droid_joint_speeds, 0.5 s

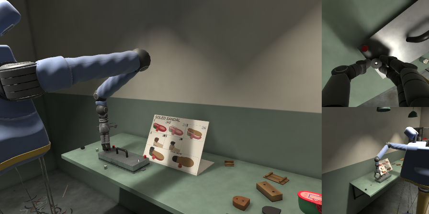R joints 97 13 -119 109 -62 -2 -41, 631 50 73, 0 0 -100, -70 -71 0, 19, tips 0 -22 176, 15 19 177, -15 20 177. Torso joints 803. Base. Camera -291 -1168 620, 77 61 -20, 60 -79 -8

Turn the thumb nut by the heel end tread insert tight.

[-0.12, 0.06, 0.16, -0.02, -0.18, -0.06, 1.72, 0.98, 0.000, 0.000, 0.000, 0.000, 0.003, 0.002, 0.000, 0.002, 0.001, 0.001, 0.000, 0.000, 0.000]
